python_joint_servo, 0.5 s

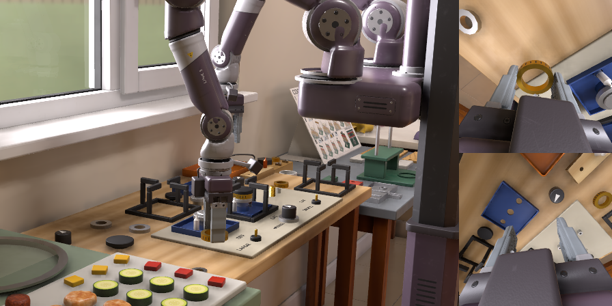R joints 1 52 17 85 0 25 37, 493 -192 142, -1 0 -100, -61 -79 0, 65. L joints 27 51 40 111 2 -21 13, 251 290 50, -1 1 -100, 67 -74 -1, 54. Torso joints 873. Base. Camera -433 1540 514, 45 -87 -21, -88 -47 3
right.servo_j([0.010, 0.912, 0.301, 1.489, 0.009, 0.445, 0.643])
right.gripper.move(0.065)
left.servo_j([0.477, 0.892, 0.692, 1.932, 0.032, -0.372, 0.225])
left.gripper.move(0.054)
torso.move(0.873)
base.move(0.000, 0.000, 0.000)

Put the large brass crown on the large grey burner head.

right.servo_j([0.011, 0.912, 0.301, 1.489, 0.010, 0.445, 0.642])
left.servo_j([0.070, 0.811, 0.610, 1.933, -0.011, -0.207, 0.665])
left.gripper.move(0.044)
